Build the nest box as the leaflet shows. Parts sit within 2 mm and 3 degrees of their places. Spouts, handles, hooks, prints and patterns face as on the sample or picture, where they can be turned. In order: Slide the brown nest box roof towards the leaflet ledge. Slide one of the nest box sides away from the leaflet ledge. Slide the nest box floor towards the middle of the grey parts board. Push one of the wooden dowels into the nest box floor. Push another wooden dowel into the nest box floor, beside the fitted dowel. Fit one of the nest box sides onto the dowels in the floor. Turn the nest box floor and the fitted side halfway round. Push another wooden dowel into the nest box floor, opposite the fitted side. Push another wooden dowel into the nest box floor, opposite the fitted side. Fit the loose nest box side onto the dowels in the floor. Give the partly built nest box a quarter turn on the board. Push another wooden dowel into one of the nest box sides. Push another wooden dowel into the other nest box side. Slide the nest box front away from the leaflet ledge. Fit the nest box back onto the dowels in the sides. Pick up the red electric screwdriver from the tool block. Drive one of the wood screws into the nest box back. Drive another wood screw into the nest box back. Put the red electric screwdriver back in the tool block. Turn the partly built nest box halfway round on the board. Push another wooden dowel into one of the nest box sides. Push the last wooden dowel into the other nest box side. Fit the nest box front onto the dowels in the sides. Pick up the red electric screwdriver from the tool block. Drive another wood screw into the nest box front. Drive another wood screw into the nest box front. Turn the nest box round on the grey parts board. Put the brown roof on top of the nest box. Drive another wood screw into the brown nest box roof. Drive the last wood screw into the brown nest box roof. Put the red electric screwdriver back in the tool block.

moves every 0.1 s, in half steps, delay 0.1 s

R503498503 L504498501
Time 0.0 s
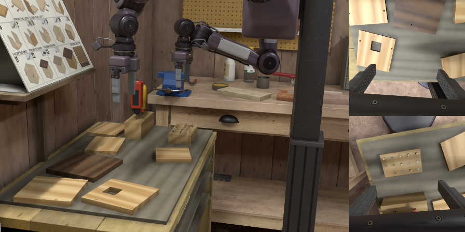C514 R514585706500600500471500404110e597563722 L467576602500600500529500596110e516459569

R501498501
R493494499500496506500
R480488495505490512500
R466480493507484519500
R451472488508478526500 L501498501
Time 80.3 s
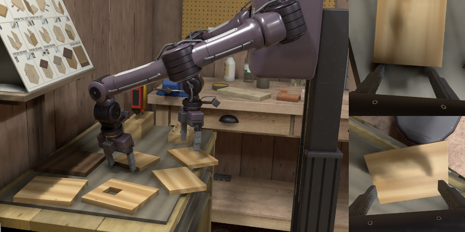C514 R520629650497600499535500406110e528548722 L463640621518594528585499447080e510543569

R496498504495496503460 L517490493506494500466
R488496511488490508460e515482540 L532480486511486499500
R477494517482482514460 L549470472518478498500
R466492523478476518500 L563460463525470496500
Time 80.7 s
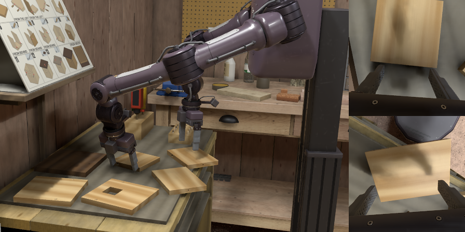C514 R518629651495600495539497408110e530546726 L466638619517593532587501451080e512544560

R456490533476470521500 L571452457529464494500
R448488540476466524463 L576450458531462490500
R446490545480464525500 L577452462530462487500
R446492548484462526500 L576456466529460483500
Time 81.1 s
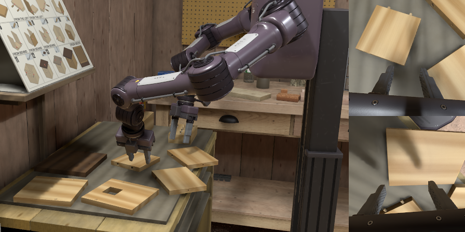C514 R509627658484596476559490420069e543541744 L481628610510584553597504475046e530547530

R453494552487460526500 L575464471526460480500e598490430
R463496553491462525500 L575470476523460478500
R477498544495472520500 L576476485521462473500
R487500529496482513500 L573482490518462471500
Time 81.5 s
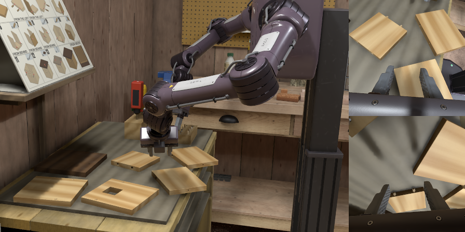C514 R498626669475589461580496441061e555535754 L497620604501572570600493506046e552543513

R495502514498490509500 L572490498517462469500
L571494505517462469500
R503500500500500500500 L569500511517464469500
L565504515517464469500
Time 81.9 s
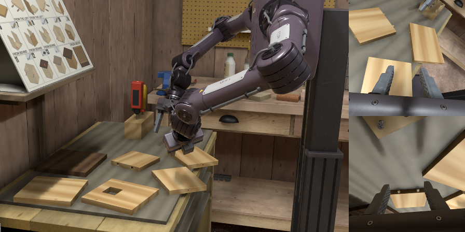C514 R496626673473586457585501448061e558534756 L513617603495562578590468531046e565534506

L561510519520464469500
L558514522521466471500
L554518524524468470500
L548522527527468470500
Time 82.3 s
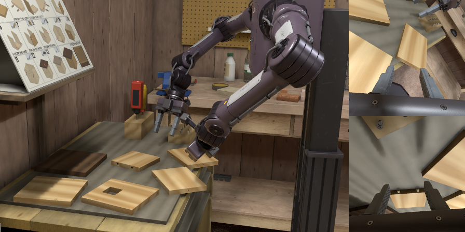C514 R496626673473586457585501448061e558534756 L526619607487553584568444546046e570531504

L541524529528470472500
L537526531530472473500
L534530531533474473500
L530532530534476474500
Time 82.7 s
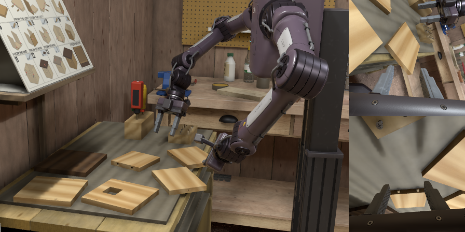C514 R496626673473586457585501448061e558534756 L536626614476536590539419543046e576543507

L524534530536476475500
L523536531537478474500
L521536530538482475500
L517534529537484477500
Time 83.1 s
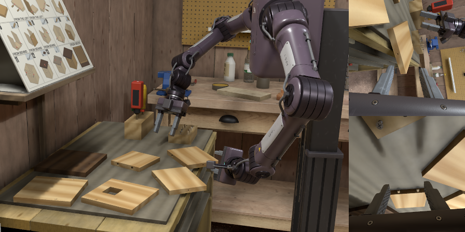C514 R496626673473586457585501448061e558534756 L541633620466519592518405526046e581555514

L510530533532486480500
L502522537525490485500
L496512531515494492500
L493504523505498497500
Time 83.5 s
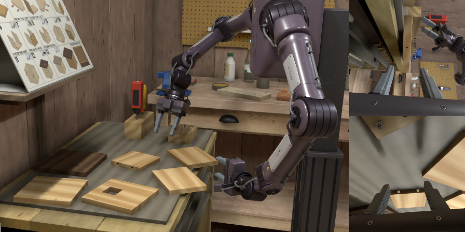C514 R496626673473586457585501448061e558534756 L543639627458502591501400502046e588569525

L495500512
L499500504
hold
hold
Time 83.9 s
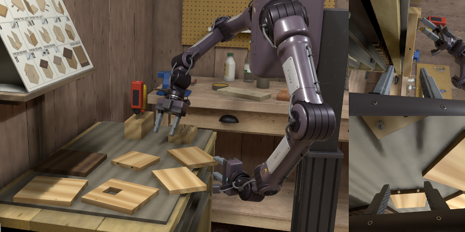C514 R496626673473586457585500448061e558534756 L541640631458500591500400500046e588571528

hold
hold
R500500500
R500500503 L500500500
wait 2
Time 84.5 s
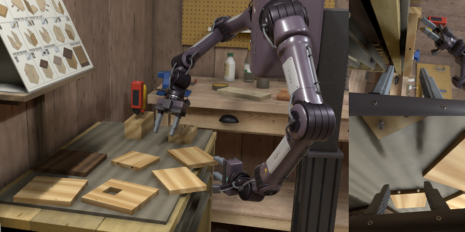C514 R496626673473586457585500448061e558534756 L541640631458500591500400500046e588571528

hold
L499500504
L494498513
L490496523e488510511
L487496529e487512515
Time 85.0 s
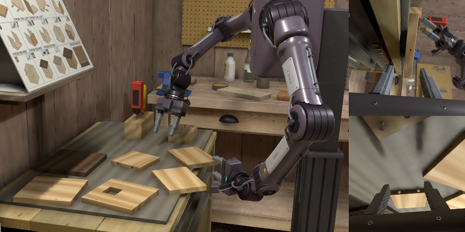C514 R496626673473586457585501448061e558534756 L540640633458500591500400500046e587572529

L486498530e490514518
L490498529e492514515
L493498520e493510510
R501498499 L496498510500500500460e496506507
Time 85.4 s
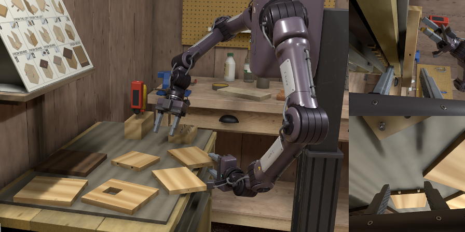C514 R496626673473586457585500448061e558534756 L537640639458500591500400500046e586575532

L499498504500500500460e497502503
L500500500500500500460
hold
hold
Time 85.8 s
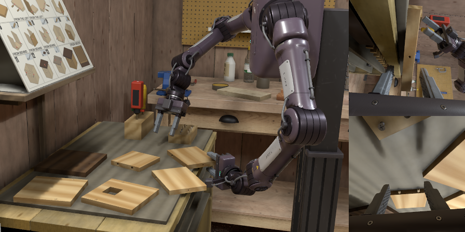C514 R496626673473586457585501448061e558534756 L536640640458500591500400500045e585575533

L501498499500498500462
hold
hold
L503498500
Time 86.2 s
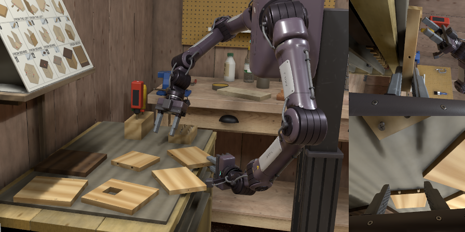C514 R496626673473586457585500448061e558534756 L536639640457500590500400500016e586575533

L503490500
L501478499501502501500
L498460493503504500500
L494444486505508497500
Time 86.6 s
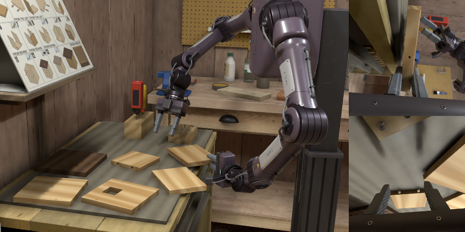C514 R496626673473586457585500448061e558534756 L536636640458500591499400500016e585574532

L483434471510520492500
L472428456515530486500
L463424445516538482500
L460422443517542481500
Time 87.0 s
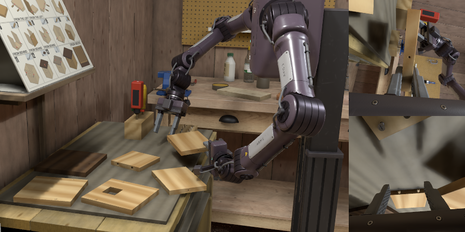C514 R496626673473586457585501448061e558534756 L532622633474496596490401494016e579566522

L455422446515544481500
L452424452510546482500
L447428460501548487500
L440434471491546492500
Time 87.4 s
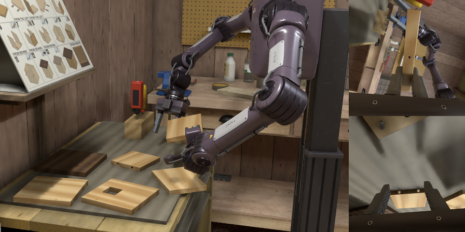C514 R496626673473586457585501448061e558534756 L522606621507490599473404492016e566555515

L434446487480542495500
L433456499472538502500
L434462511465532509500
L434470519461528513500
